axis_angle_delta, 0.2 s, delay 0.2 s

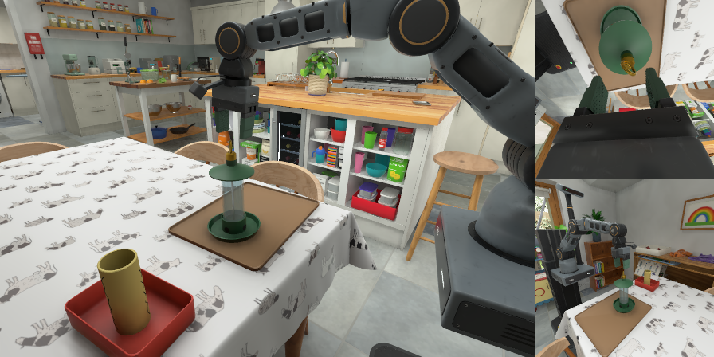R 653 55 285, 8 1 -100, 99 -9 8, 60. Camera 290 600 444, 41 -82 -40, -89 -45 1

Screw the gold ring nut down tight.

position: -4.1 -0.4 2.7; rotation: 0.10 -0.99 0.00 15.2
